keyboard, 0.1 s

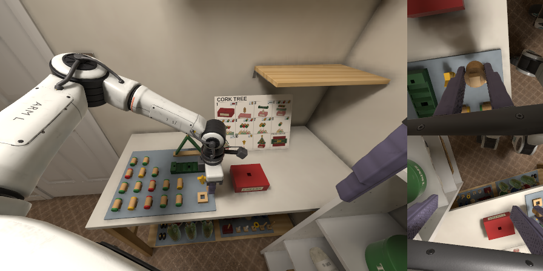R 271 186 71, 0 100 0, -94 0 35, 128. L 28 485 266, 1 100 0, 7 0 -100, 32. Base. Head 20 41. Camera 570, 0 65 76, 100 0 0

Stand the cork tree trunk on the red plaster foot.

L> d22 r3 w10 x11
